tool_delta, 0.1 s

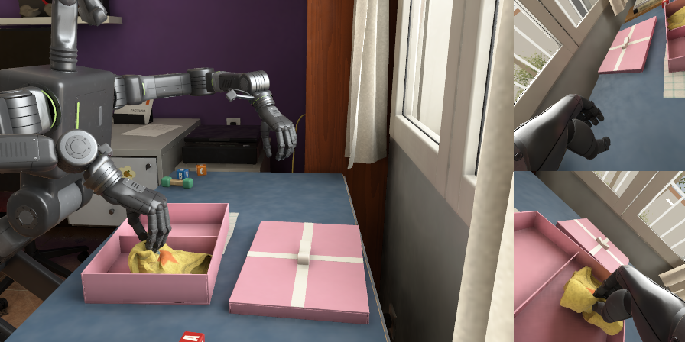R -204 377 828, 9 100 0, 100 -9 2, 0, tips 12 36 124, 21 50 126, 3 52 127, -13 47 121, -27 49 109. L 46 326 1310, 0 100 0, -64 0 77, 30, tips 15 -24 124, 21 -69 125, 4 -69 125, -13 -70 122, -28 -72 109. Base. Camera 469, 0 28 96, 100 1 0

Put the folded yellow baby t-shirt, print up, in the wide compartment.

R500487509498500500500t509542476i497477487m503484491r500500500l499501500 L500500500500500500501t500500500m500499500r500501500l500500500 B500500500
